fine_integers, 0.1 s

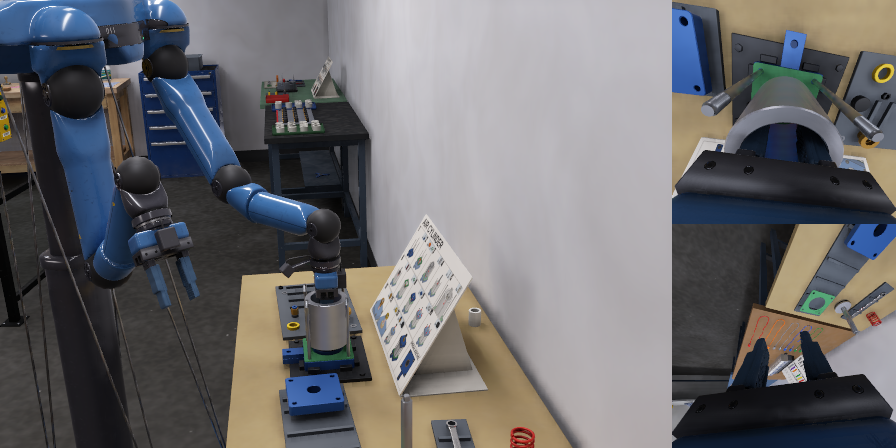R 383 -471 331, 40 -33 -86, 64 77 0, 43. L 551 -82 111, 0 0 -100, -29 96 0, 36. Base. Camera 903 -1527 843, -21 92 -32, 98 21 -3
38342,-47069,33134,8957,24660,-2421,4330,55106,-8209,11087,4542,-31042,6,3650,0,0,0

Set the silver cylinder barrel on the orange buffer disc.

38233,-47037,33182,8956,24651,-2418,4330,55029,-8293,11445,4541,-31064,29,3971,-3,3,1
